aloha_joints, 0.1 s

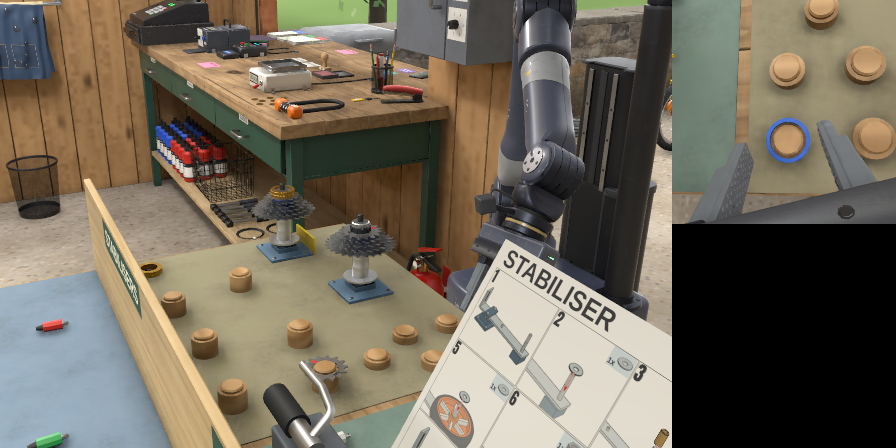R joints -55 14 106 -35 40 65, 373 299 941, 54 11 -84, 21 -98 1, 55. Torso joints 403. Base. Camera 987 1044 1457, -42 -83 -37, -89 45 -1
[-0.957, 0.236, 1.848, -0.615, 0.707, 1.143, 0.50, 0.403, 0.000, 0.000, 0.000]

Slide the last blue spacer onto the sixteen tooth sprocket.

[-0.952, 0.247, 1.861, -0.631, 0.674, 1.156, 0.50, 0.403, 0.000, 0.000, 0.000]
